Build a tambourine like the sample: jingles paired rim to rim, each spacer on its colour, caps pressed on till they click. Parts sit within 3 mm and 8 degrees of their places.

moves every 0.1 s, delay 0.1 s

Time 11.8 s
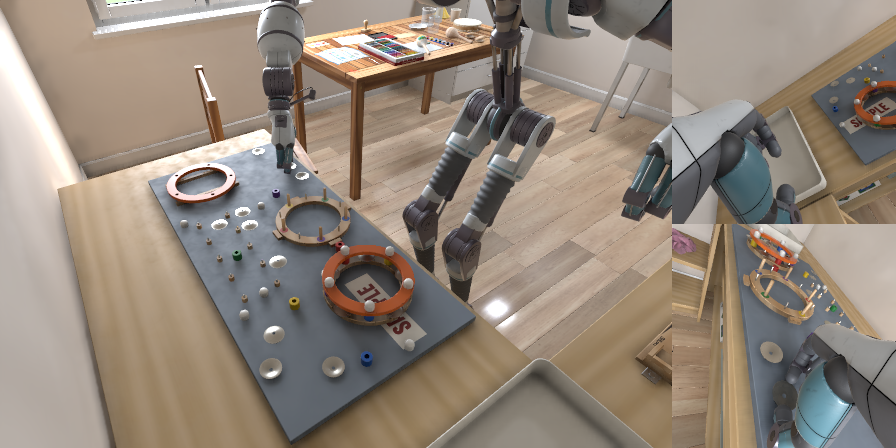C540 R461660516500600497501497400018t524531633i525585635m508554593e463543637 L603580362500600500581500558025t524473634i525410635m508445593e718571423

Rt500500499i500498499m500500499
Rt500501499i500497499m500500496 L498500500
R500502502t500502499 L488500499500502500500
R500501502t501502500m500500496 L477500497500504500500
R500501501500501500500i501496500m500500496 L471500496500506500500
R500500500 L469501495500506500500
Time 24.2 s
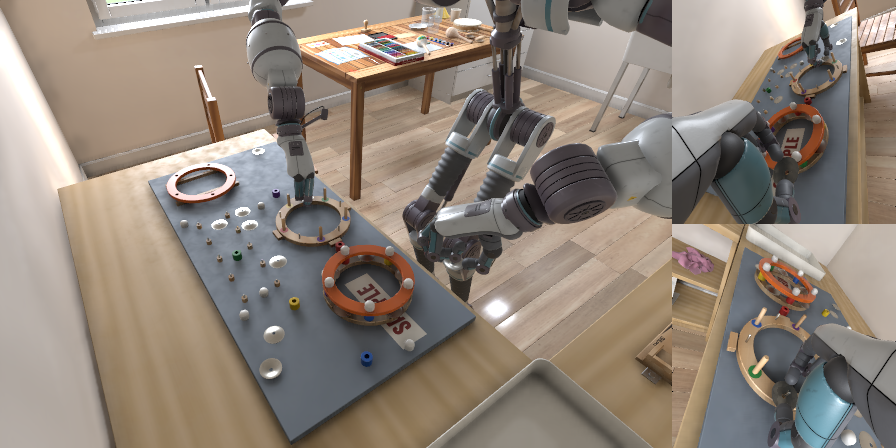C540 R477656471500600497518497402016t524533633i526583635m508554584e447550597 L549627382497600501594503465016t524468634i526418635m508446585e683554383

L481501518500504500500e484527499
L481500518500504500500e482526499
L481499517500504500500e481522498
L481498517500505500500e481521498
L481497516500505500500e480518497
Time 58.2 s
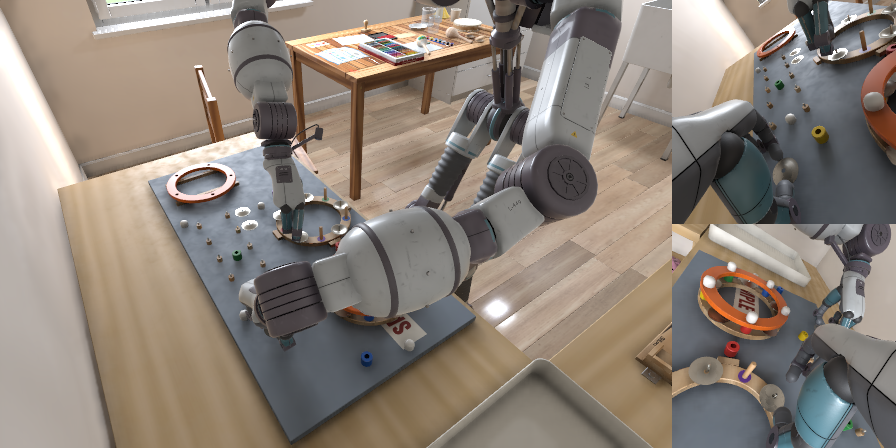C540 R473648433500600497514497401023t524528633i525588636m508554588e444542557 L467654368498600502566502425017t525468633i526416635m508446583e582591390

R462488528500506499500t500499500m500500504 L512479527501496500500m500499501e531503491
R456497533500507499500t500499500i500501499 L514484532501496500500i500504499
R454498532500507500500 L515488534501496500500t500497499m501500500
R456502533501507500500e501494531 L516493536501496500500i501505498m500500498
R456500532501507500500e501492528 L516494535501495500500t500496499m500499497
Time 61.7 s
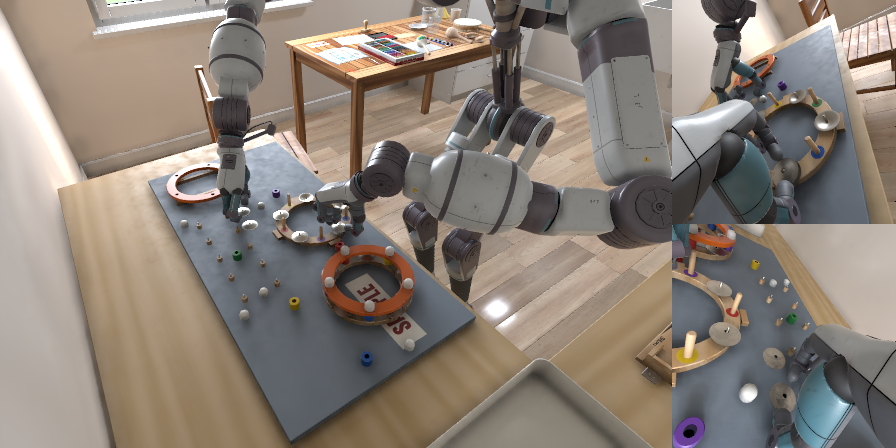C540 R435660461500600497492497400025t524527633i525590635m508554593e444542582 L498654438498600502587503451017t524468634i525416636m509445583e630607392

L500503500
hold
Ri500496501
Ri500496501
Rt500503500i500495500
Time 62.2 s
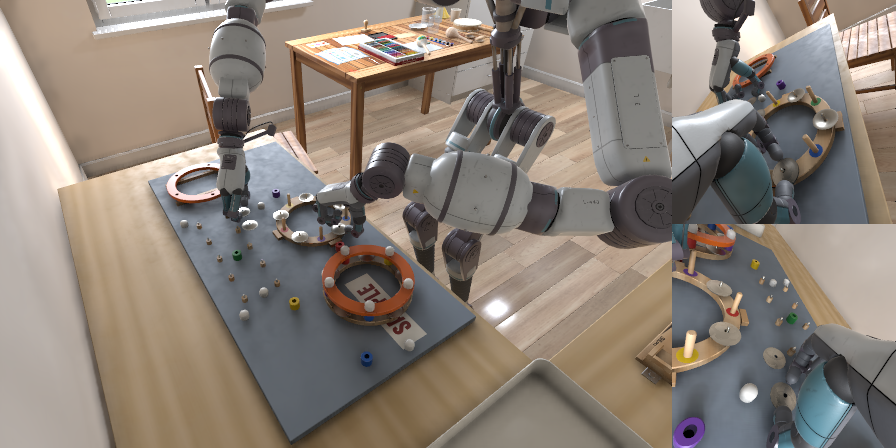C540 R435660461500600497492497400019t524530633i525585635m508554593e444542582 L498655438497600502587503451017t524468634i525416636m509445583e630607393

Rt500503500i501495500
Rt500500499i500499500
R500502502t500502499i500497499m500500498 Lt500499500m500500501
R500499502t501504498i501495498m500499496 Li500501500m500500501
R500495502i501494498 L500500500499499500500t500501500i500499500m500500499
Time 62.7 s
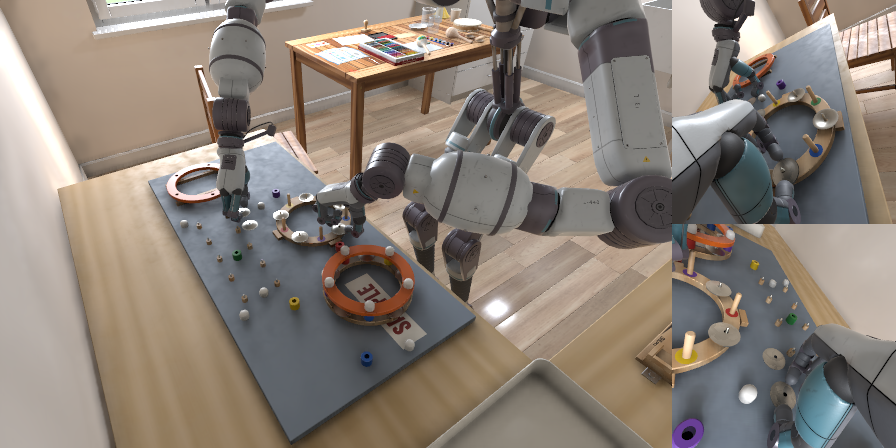C540 R435660461500600497492497400017t524531633i525584635m508554592e444542582 L498655438498600502587503451017t524469634i525416636m509445583e630607393

R500491501t501505498i501493498m500500496 Lm500500499
R501488500500499500500t500504499i501494499m500500496 L500499500500499500500t500501500i500498500
R504484500500498500500t500502499i501496499m500500496 L500493499t500504500i499496500m500500504
R508480501500497500500m500500496e499485504 L500486499t500503500m500500507
R516477503500496500500 L502473496m500500507
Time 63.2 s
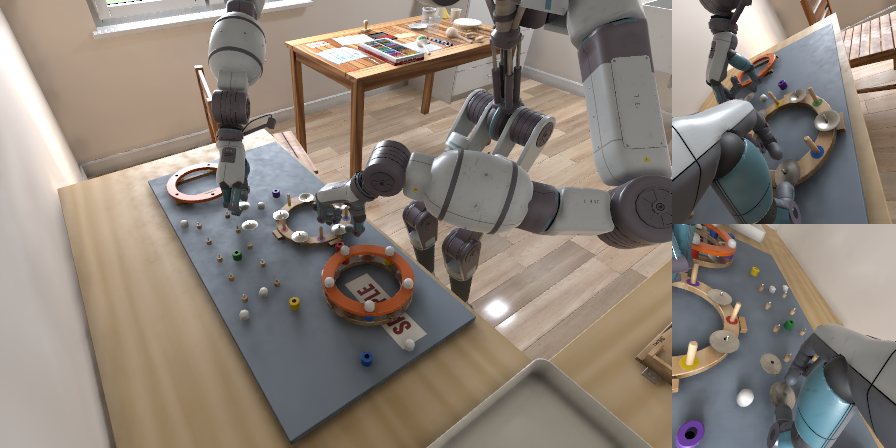C540 R436654461499600497493497400017t524531634i526583636m508554585e444540584 L498653438498600501588503452022t524471634i525413636m509446585e630607392

R525478506500495499500m500501498 L505464492m500500506
R532482508501494499500 L511459482t500501500i500499500
R535487509501494500500 L517463473500501500500
R538492508500494500500t500503499i500495498e502496510 L521474465
R538495508500495499500i500496498m500501499e502498509 L522485464m500500501
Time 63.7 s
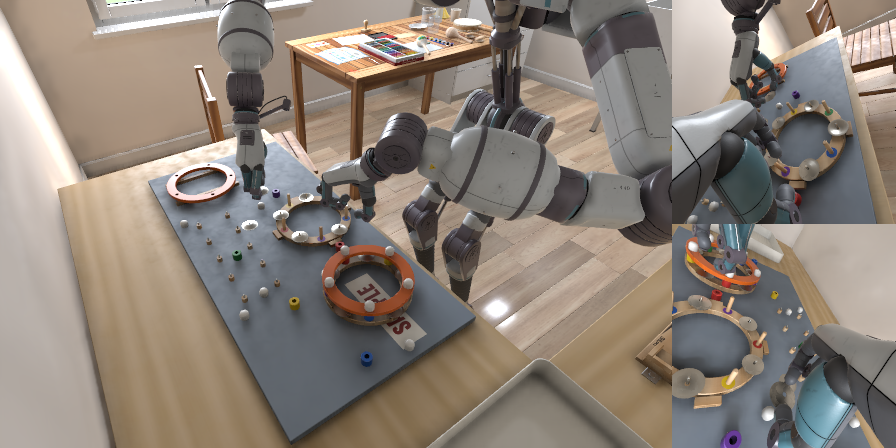C540 R450645465499600498503498400017t524532633i526583636m508555583e444534590 L504635429497600501587503451024t524473634i525411636m509446592e633599386

R538498508500494499500t500502499e501500507 L517494471i500499499
R539501509500494499500e501505507 L511499481
R537503509500494499500m500499501e501507506 L505500492
R534506508500495499500e502510504 L501499497
R528513506501495499500e500510500
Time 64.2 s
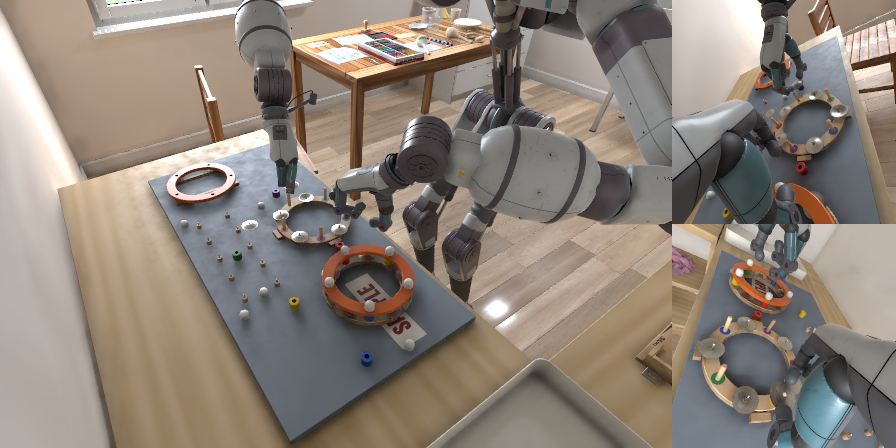C540 R470644469500600497513497401017t524532634i525583636m508555582e445536594 L510632419497600501587503451025t524473634i525410635m509446593e643591382

R520517504500496500500e500511497
R510516502500497500500e500509496
R504511501
hold
hold
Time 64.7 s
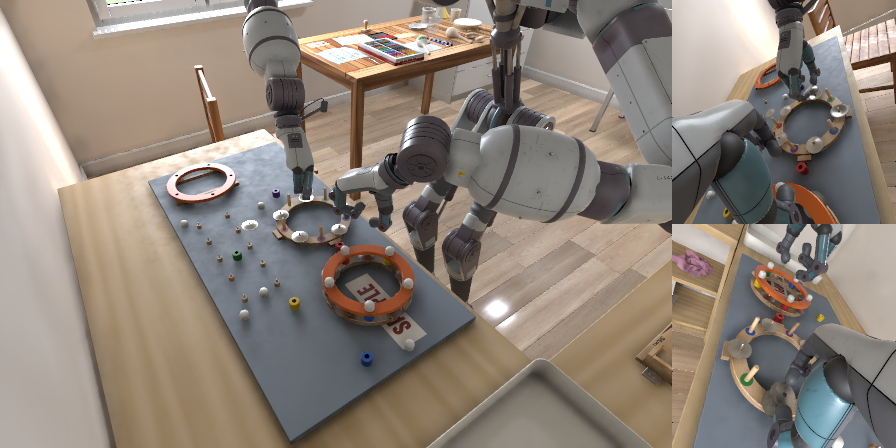C540 R477651471500600497518497402017t524532634i525583635m508554583e445541594 L510632419497600501587503451025t524473634i525410635m509446593e643590382

hold
hold
R499502501
R499504501
R500505501
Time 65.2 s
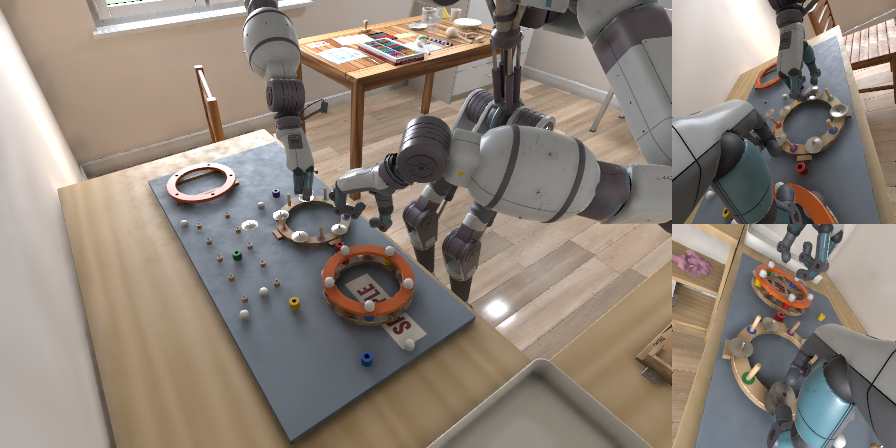C540 R477651471500600497518497402017t524532634i525583635m508554583e445541594 L510633419497600501587503451025t524473634i525410635m509446593e643590382

R500505500
R500504500
R500503500
R500503500
R500503500
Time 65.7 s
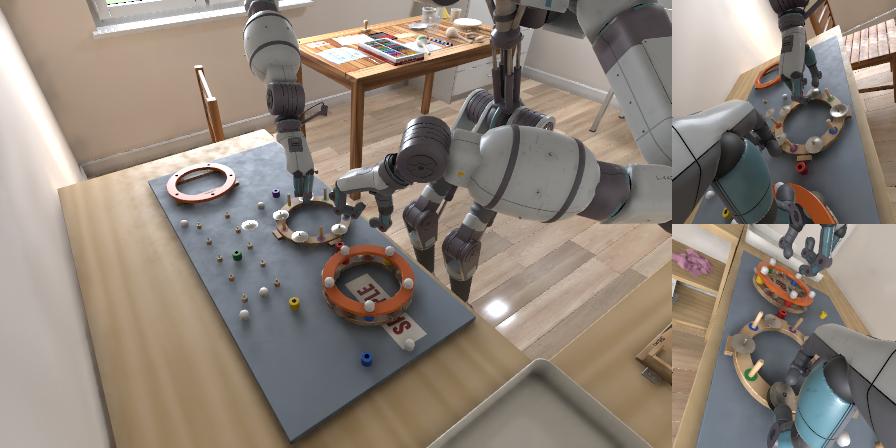C540 R477653471500600497518497402017t524532634i525583635m508554583e446543594 L510633419497600501587503451025t524473634i525410635m509446593e643590382

R500503500
R500503500
hold
hold
hold
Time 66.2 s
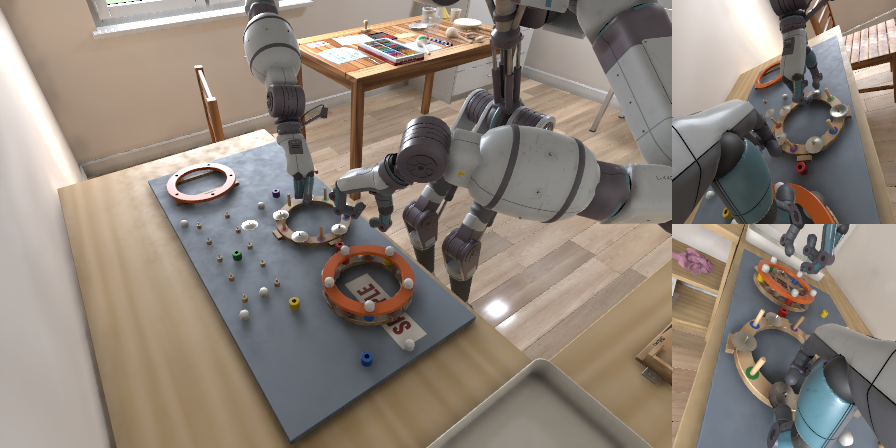C540 R477655471500600497518497402017t524532634i525583635m508554583e446544593 L510633419497600501587503451025t524473634i525410635m509446593e643590382

Rt500501499i500497499m500500501
Ri500499500m500500501
R500500500500499500500t500499500i500501500m500500499
R500499500m500500499
R500494500500499500500t500498500
R498487499500499500500t500496500i499504500m500500504
R487481492500498500500t500497500i499505500m500500507
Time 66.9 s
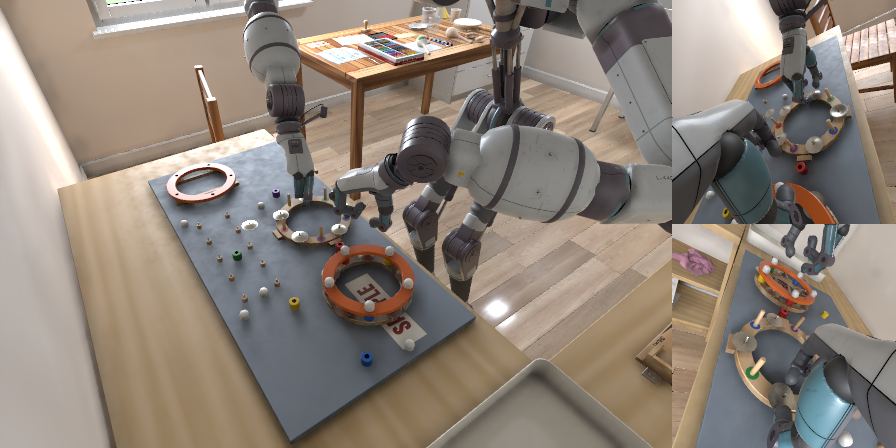C540 R477654471500600497519497402018t524530634i525584636m508554583e445542593 L510633419497600501587503451025t524473634i525410635m509446593e643590382

R476480484500496500500t500501500i500502500m500500507e496478485
R465485475501495500500t500499500i500502500m500500506e495482477
R458492471501495500500
R454496468500495500500
R454498469500495500500m500500501
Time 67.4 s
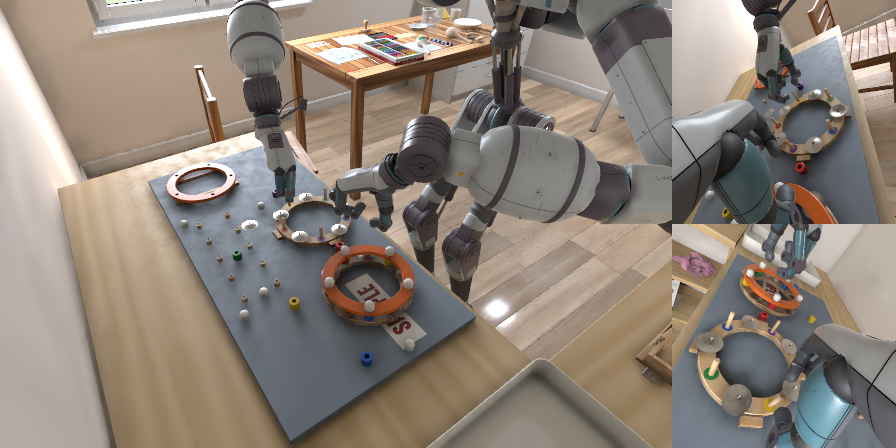C540 R464646462500600498526498403023t524528633i525589636m508554592e444534585 L510633419497600501587503451025t524473634i525410635m509446593e643591382

R457500472500495500500e500525479
R461500474500495500500e501522478
R471500480500496500500e501515482
R482501487e501509488
R491501495499499501500e500504495
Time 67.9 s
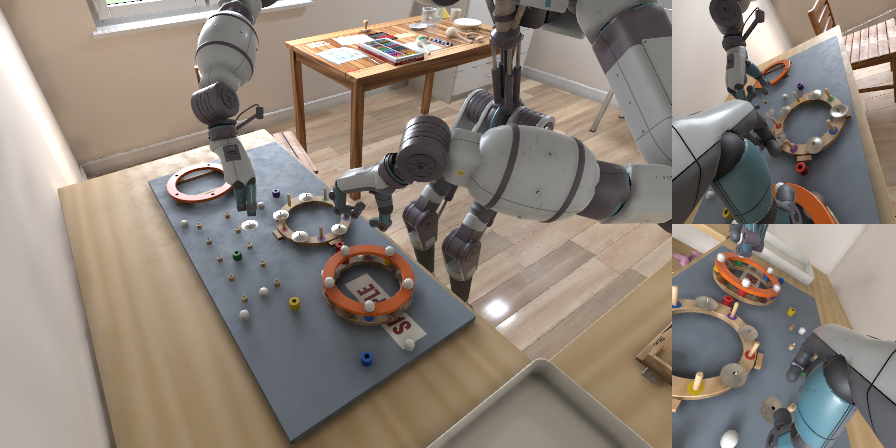C540 R443646448502600498534498406024t524527633i525589636m508554593e444545574 L510632419497600501587503451025t524473634i525410635m509446593e643590382

Re500500499
hold
hold
R502508500
R504516500
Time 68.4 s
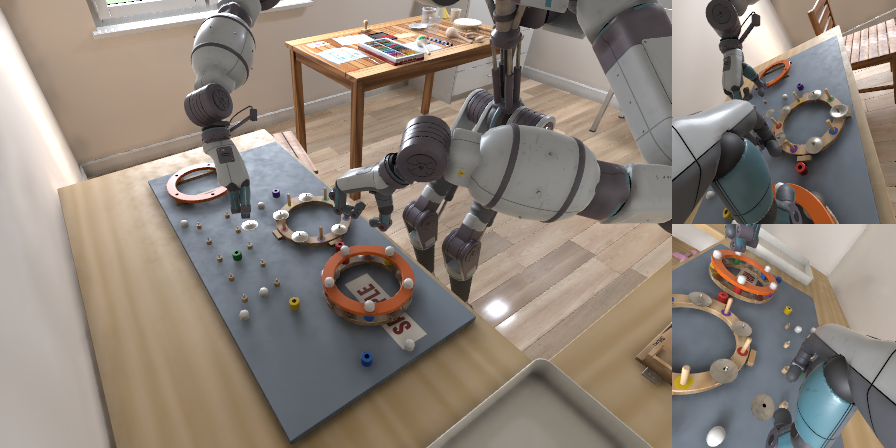C540 R441646447501600497535497406024t524527633i525589636m508554593e444546573 L510632419497600501587503451025t524473634i525410635m509446593e643590382

R505524500
R503527500
R501524500
R500518500
R500510500e500503495
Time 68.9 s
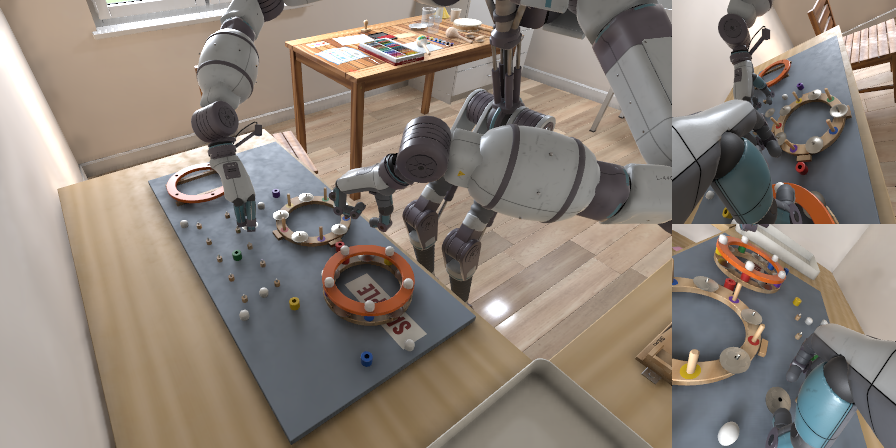C540 R442657447501600497535497406024t524527633i525589636m508554593e445553571 L510633419497600501587503451025t524473634i525410635m509446593e643590382

R500507501t500502500i500498500e500500497
R499503500t500505500i501495500e500500498
Rt500505500e500502499
Ri501495500
Rt500502500i500495500
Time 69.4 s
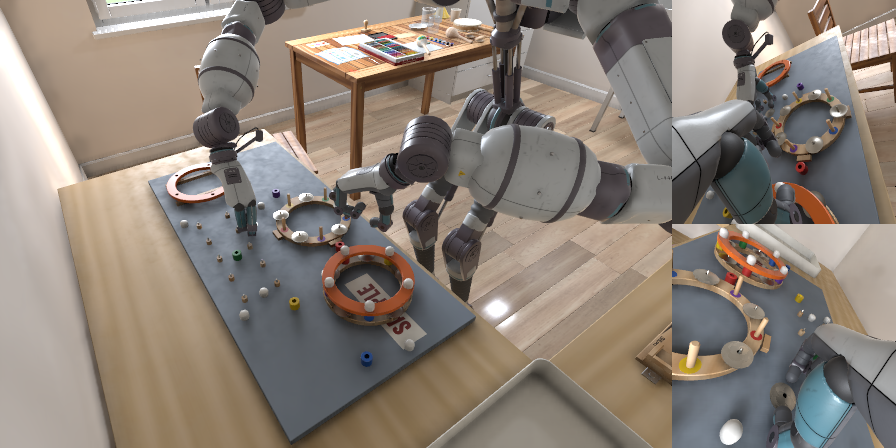C540 R442659446501600497535497406020t524530633i525587635m508554593e445554570 L510633419497600501587503451025t524473634i525410635m509446593e643590382

Rt500502500i500495500
Rt500497500i500499500
Rt500500499i500498499m500500499
Rt501502498i501496498m500500496
Rt500505498i501494498 L500500499t500498499i500501500
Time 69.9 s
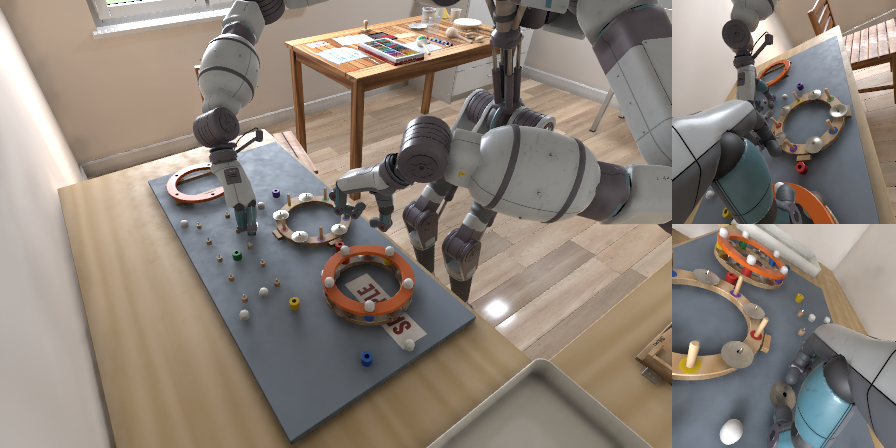C540 R442659447501600497535497406018t524531633i525584635m508554592e445554570 L510633419497600501587503451025t524473634i525410635m509446593e643591382

Rt500505499m500500496 L500500494t500495499i500505500
R500500501m500500496 L500500485t500495500
R500497501m500500496 L500500471i500505500
R500494501m500500496 L500500458i500504500
R500491500500501500500t500503499i501495499m500500496 L500500449t500499500
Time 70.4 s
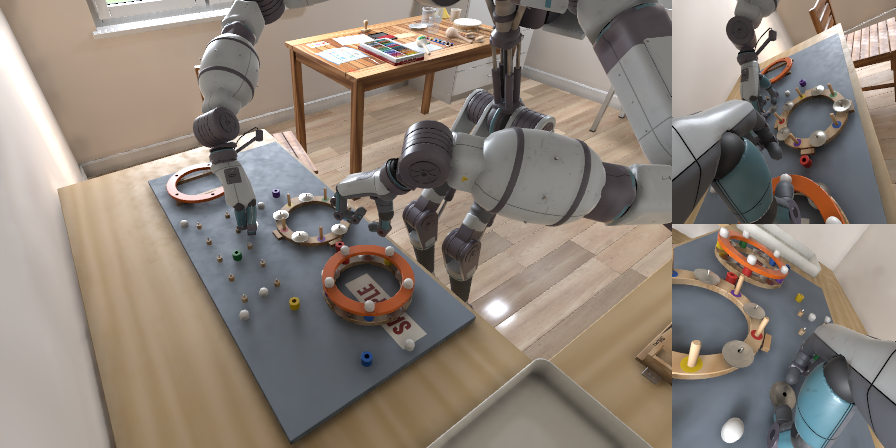C540 R442659447501600497535497406017t524531633i526584635m508554586e445554570 L510633413497600501587503451018t524469633i525415635m509446593e644589382

R501490500t500502499i501496499m500500496 L501501445t500498500
R505486501500503500500t500501499i501497499m500501498 L501501443t500501500i500501500
R509481502500505500500i500497499m500501500 L501501443t501498499i501504499m500500497
R517478505500507500500m500500502e496468506 L501503443t500499500i500500501m499500500
R526480507500507500500t500502499e496461503 L500505444t500498500i500501500
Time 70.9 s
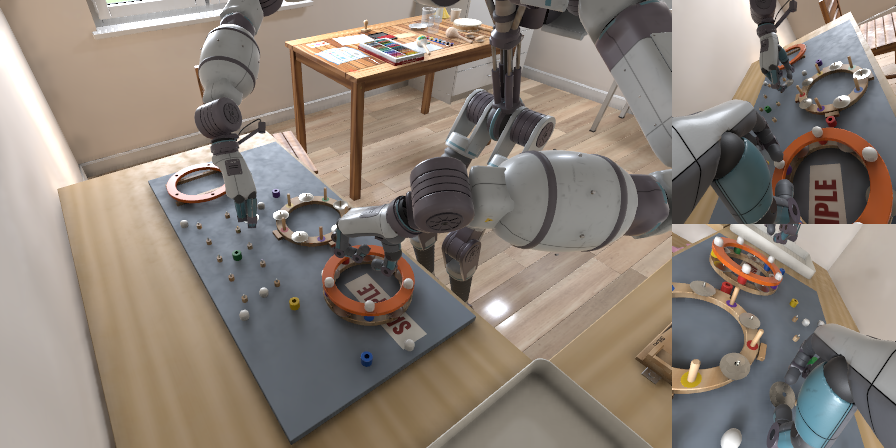C540 R444653447501600497531497405018t525531633i526584635m508555581e444548573 L511633385497600502587503451015t524467633i526419635m509446592e645585380

R532483508500508500500i501496499m501500500e497463502 L500508445i500498500m500500502
R535488509500508499500t500503499i501495498m500501498e499476506 L501513446i500499500
R537492510501508499500m500501497e500486508 L501519452
R537494510501508499500t500504499i501494498m500501497e501499512 L500524462
R538496510500509500500t500504498e502515517 L500525477
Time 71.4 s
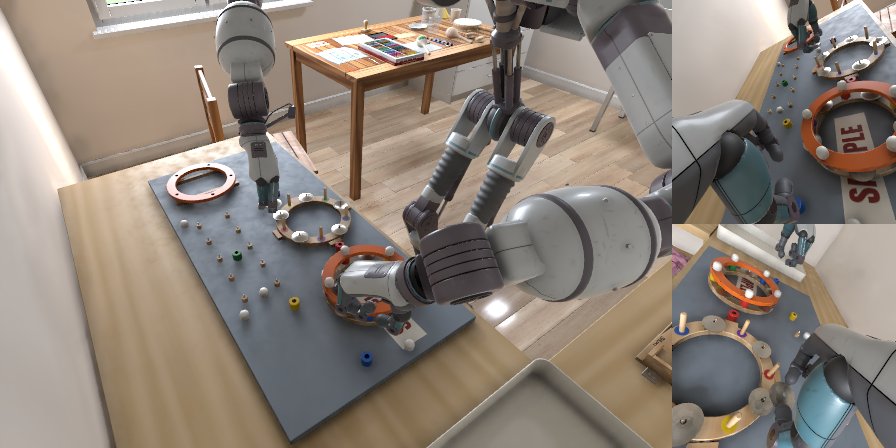C540 R460645452500600497517497402018t525531633i526584635m509555581e443533575 L511638357497600502587504451013t524465633i526418635m509446593e638585379

R537497510500509500500t500505498i501493498e503526520 L500519489
R537498510500509500500m500500499e503528519 L500510498
R537499510500509500500e504528516
R537500510500508500500e505528513
R537501510499508500500e506528508
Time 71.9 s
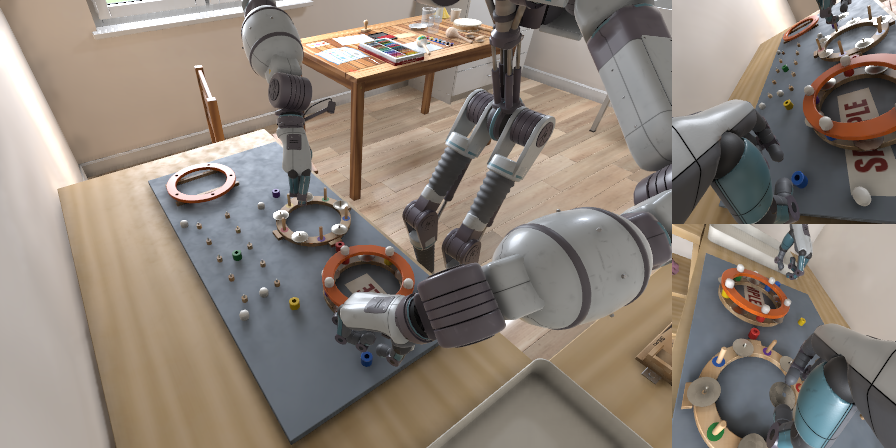C540 R479644457500600498501498400018t525531633i525584636m509556579e444544584 L511646351497600502587503451013t524465633i526418635m509446593e635588380

R537505510500508500500e505528506
R535508509500508500500e505529502
R528512507500507500500e506527499
R520516506500506500500e506524498
R510514503500504500500e504516498
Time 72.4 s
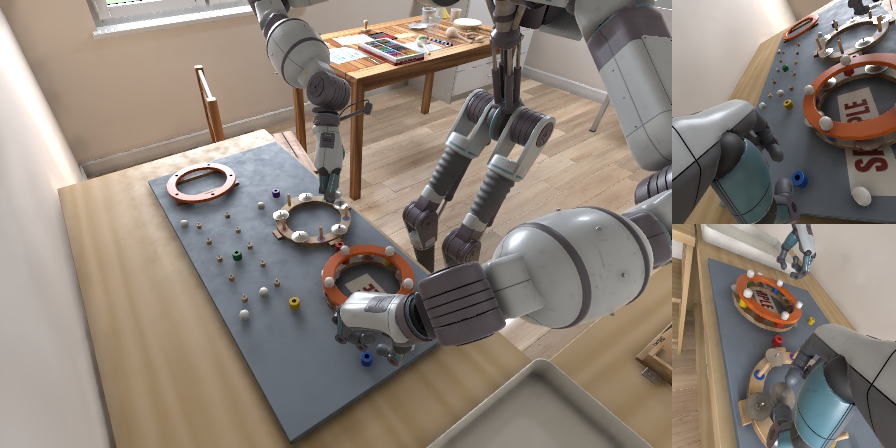C540 R497647462500600498487498401018t525531633i525584636m509556579e447558587 L511646351497600501587503451013t524465633i526418635m509446593e635588380

R505511501500502500500t499504499i501495498e502510499
R501505500t499502499i501496498m500500501e501504499
Rm500499503e500501500
R500501500m500499504
hold
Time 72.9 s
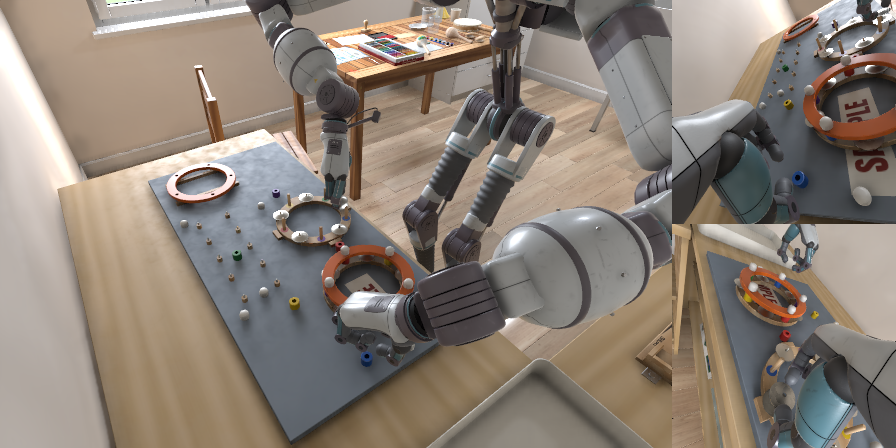C540 R499651463500600498483498401018t524531634i526584636m509556580e448563586 L511646351497600501587503451013t524465633i526418635m509446593e635588380

L500501500
R500501501 L500507502
R500503502 L499515503
R500504502 L499524503
R500505500 L500529503
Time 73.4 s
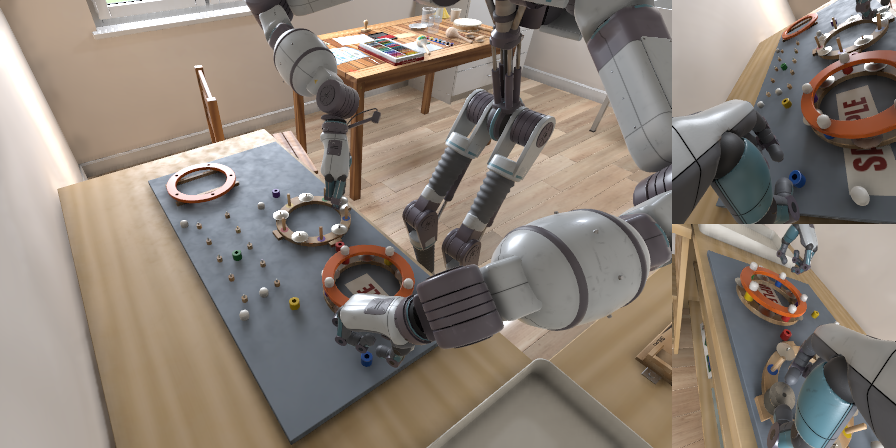C540 R499652463500600498483498401018t524531634i526584636m509555583e448563587 L511649351497600501587503451013t524465633i526418635m509446593e635589380

R500505500 L500525502
L500517500e497503502
R500502500 L500510500
R501503500 L500507501t500499500i500502500
R501505500 Lt500495500i500505500
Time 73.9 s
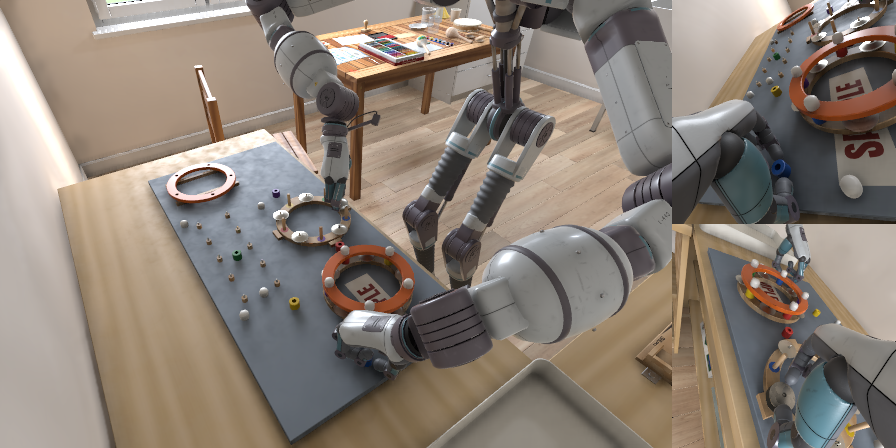C540 R499653463500600498483498401018t524531634i526584636m509555583e449564587 L511659352497600501587503451013t524465633i526418635m509446593e633592382

R500503500 L500503500
Li500505500
Li501505500
hold
Lt500503500i500501500
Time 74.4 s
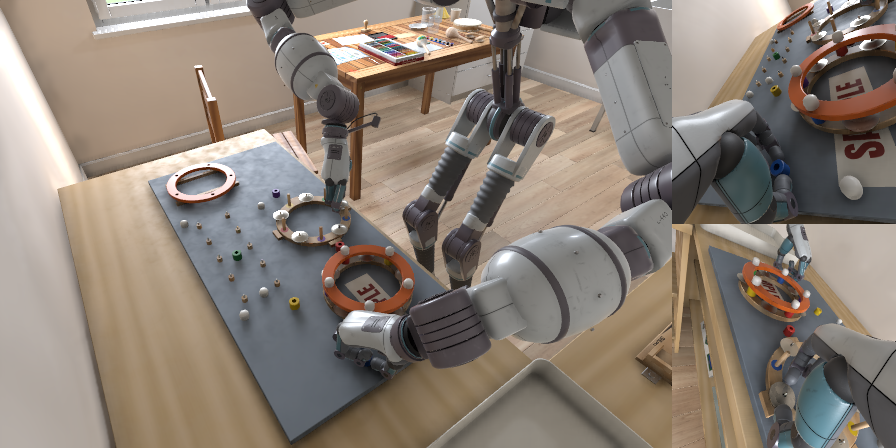C540 R500655464500600498483498401018t524531634i526584636m509555583e449565587 L511660352497600501587503451007t524461633i526422635m509446593e633593382

Lt500501499i500502499m500500498
Lt500498498i500503498m500501496
Ri500497499m500500501 Lt501497498i501504498
Rt500501500i500499500 Lt501495499i501505499m500500496
Rt500499500i500501500m500500499 L501500500m500500496
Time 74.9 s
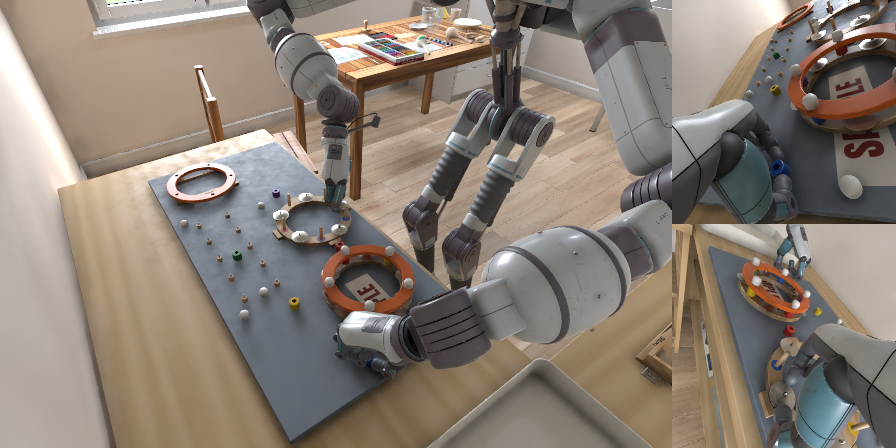C540 R500655464500600498483498401018t524531634i526584636m509555583e449565587 L511660352497600501587503451006t524461632i527424634m509446590e633593382

R500500500500499500500m500500499 L501497500m500500496
Rt500498500i500502500 L501493500m500500496
R499494500t500496500i499504500m500499504 L500487500500499500500t500495499i500505499m500500496
R498488501500499500500t500497500m500500507 L499481502500497500500
R490479503500498500500m500500507e495479507 L499472511500494500500m500500496
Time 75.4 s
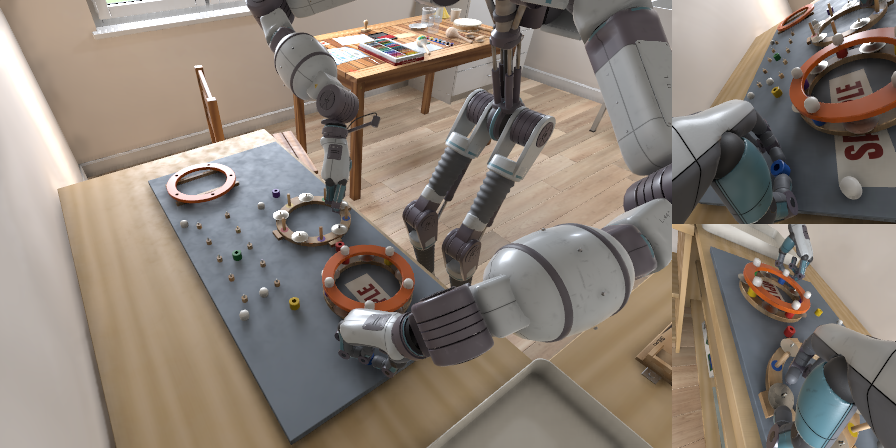C540 R499654464500600498484498401021t524529634i525586636m509555583e449565587 L511657352497600501587503451005t524461633i527425635m509446584e634592382

R480475507500497500500t500503500i500497500m500500507e495470514 L499465521500490500500
R466476512500497500500t500506500i501494500e496465523 L498467536500488500500
R457484516500496500500e498465528 L497475549500487500500t501495498i501506497m500498498
R451491518500495500500e500467527 L496488557501487500500
R448494518500495500500 L495493558501487501500
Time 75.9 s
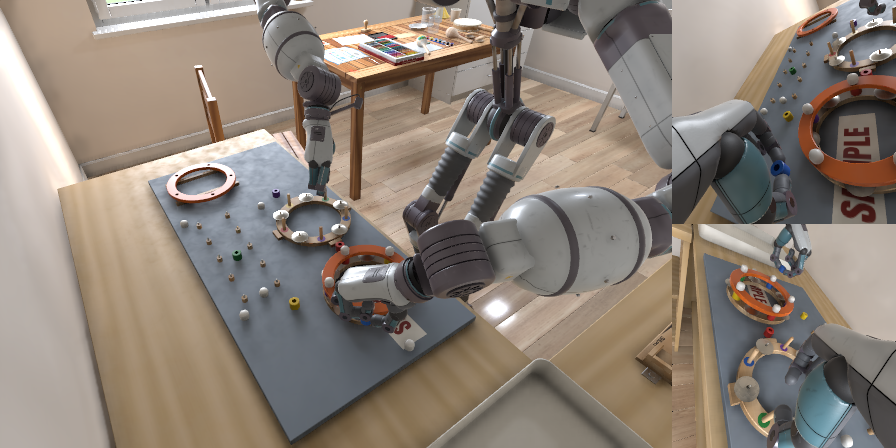C540 R487644468499600497489497401016t524532634i526583636m509554593e447551595 L510643366498600500594502467005t524461633i527425635m509446580e644586380

R449497518501496499500t500501500 L495499559501487500500
R450499517501496499500t500499499i500498499m500500499 L496500559500487500500
R454502515500496500500t500499500i500500499m499500500e500473507 L495499559500487500500
R460506514500496500500t500501500e499477500 L496500559501487501500
R473510510t500501500i500501500 L495500559501487501500
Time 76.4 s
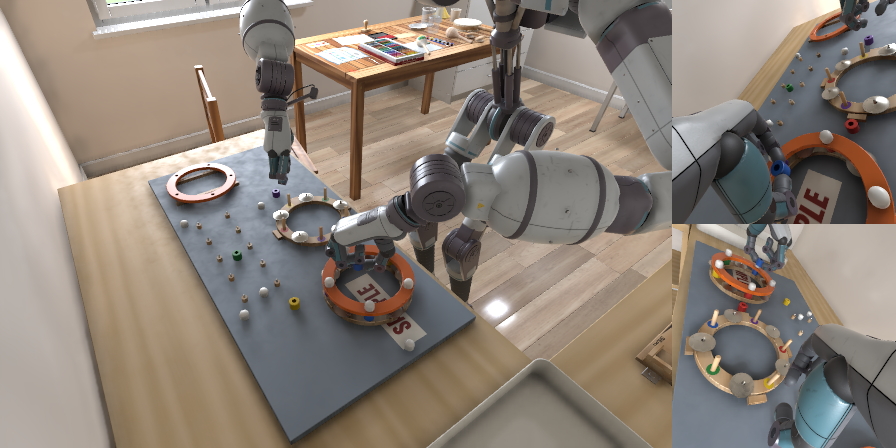C540 R462642476500600497498497400014t524533633i526581635m509554592e448536605 L508641396498600500600502490006t524461633i527425635m509444578e648590383

R485510505501499500500 L495500559500487500500
R495507502 L495500559500487500500
L496500559500487500500
L496500559500487499500
L495500558499487499500
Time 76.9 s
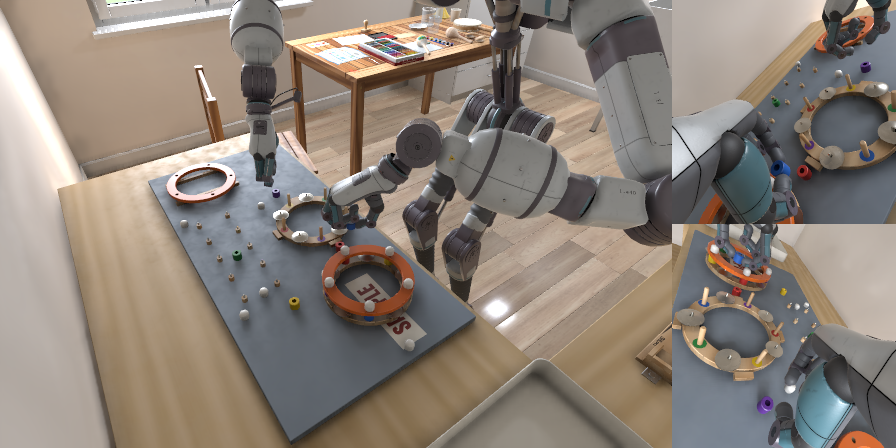C540 R454646479500600498500498400014t524534633i526582635m508554593e447533604 L505641426497600500599503514006t524461633i527425635m509444578e641607393

L496503552499488499500
L497508544499490500500e476529530
L498512527499493500500e486518521
L499514512500496499500
L500511503
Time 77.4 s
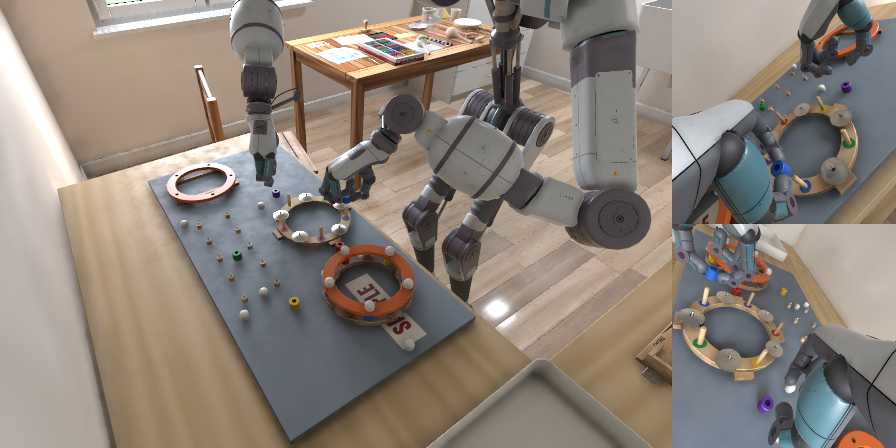C540 R454646479500600498500498400014t524534633i526582635m508554593e447533604 L503643449497600499594504533006t524461633i527425635m509444578e629623408

hold
L500501500499500500500
hold
hold
R502507500 L500501499
